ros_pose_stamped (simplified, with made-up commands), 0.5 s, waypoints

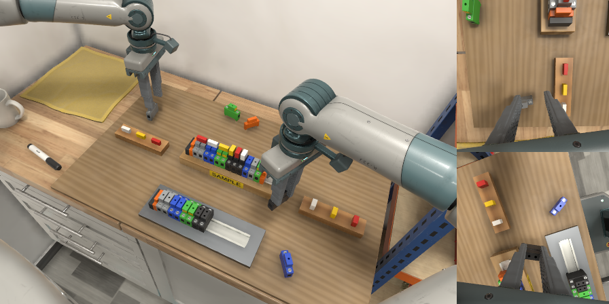R 520 -192 146, 1 -1 -100, -92 39 -1, 25. L 647 260 120, -1 0 -100, -98 -20 1, 44. Base. Camera 120 -258 748, 57 29 -77, 49 -87 4
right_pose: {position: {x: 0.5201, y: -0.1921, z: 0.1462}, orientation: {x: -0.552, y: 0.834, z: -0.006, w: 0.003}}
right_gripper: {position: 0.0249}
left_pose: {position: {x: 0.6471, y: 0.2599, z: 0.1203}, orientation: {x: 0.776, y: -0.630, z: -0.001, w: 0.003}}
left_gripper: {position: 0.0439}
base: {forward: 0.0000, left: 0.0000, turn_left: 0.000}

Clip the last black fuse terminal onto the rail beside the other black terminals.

right_pose: {position: {x: 0.4345, y: -0.0912, z: 0.1312}, orientation: {x: -0.727, y: 0.687, z: -0.002, w: 0.000}}
right_gripper: {position: 0.0004}
left_pose: {position: {x: 0.6703, y: 0.2959, z: 0.0883}, orientation: {x: 0.779, y: -0.627, z: -0.003, w: -0.001}}
base: {forward: -0.0001, left: -0.0003, turn_left: 0.000}
